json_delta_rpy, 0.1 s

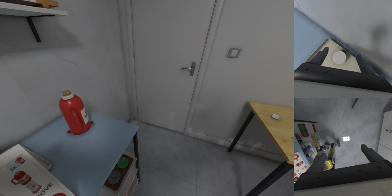R 345 -397 529, 0 0 -100, 0 -100 0, 110. L -10 824 144, -20 58 -79, 94 34 0, 88. Base. Head 16 31. Camera 126 25 565, 82 24 -52, 28 -96 0

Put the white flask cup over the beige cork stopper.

{"left": {"position": {"x": 0.0, "y": -0.8, "z": -14.0}, "rotation": {"roll": -0.5, "pitch": -0.1, "yaw": 0.0}, "grip": 0.81}}
